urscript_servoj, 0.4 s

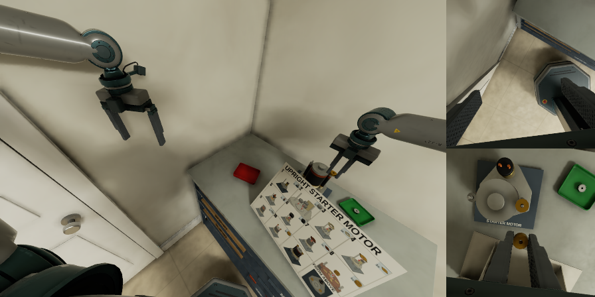R joints 99 52 -108 97 -86 78 -100, 625 -358 1104, 1 0 -100, -60 -80 0, 23. L joints -23 127 27 121 120 -73 42, 469 371 1290, 0 0 -100, 0 -100 0, 128. Torso joints 880. Base. Camera 137 18 1611, 72 16 -68, 21 -98 0
servoj([1.7309, 0.9134, -1.8918, 1.6876, -1.5024, 1.3603, -1.7398]) # right
rq_move(210) # right
servoj([-0.4040, 2.2233, 0.4782, 2.1033, 2.0905, -1.2695, 0.7400]) # left
rq_move(0) # left
set_torso([0.880])
set_base([0.000, 0.000, 0.0000])

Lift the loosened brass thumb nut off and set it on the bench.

servoj([1.7571, 1.0157, -1.9282, 1.8169, -1.5230, 1.3454, -1.3461]) # right
rq_move(255) # right
servoj([-0.4056, 2.2237, 0.4778, 2.1036, 2.0889, -1.2679, 0.7406]) # left
set_base([0.000, 0.000, 0.0002])
